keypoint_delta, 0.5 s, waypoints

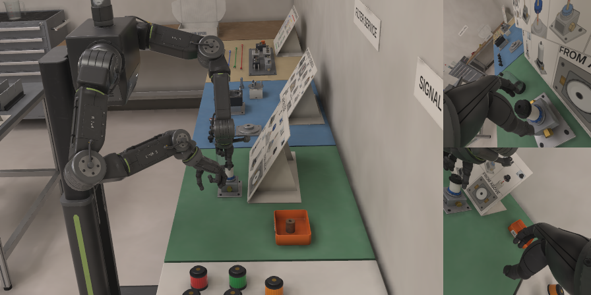R -74 821 1478, 0 100 0, 97 0 24, 44, tips 13 11 104, 20 68 105, 5 68 105, -9 34 56, -18 33 50. L -17 886 1767, 0 100 0, 4 0 -100, 66, tips 12 0 105, 20 -78 106, 5 -78 106, -8 -34 55, -18 -33 49. Base. Camera 1002, -2 42 91, 100 5 0

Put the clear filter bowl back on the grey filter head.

R500500500504500501496500499t500499500i500500500l499500499 L500494500581500551419501446t500501500i500499500m500499500r500500500l500500500 B500500500
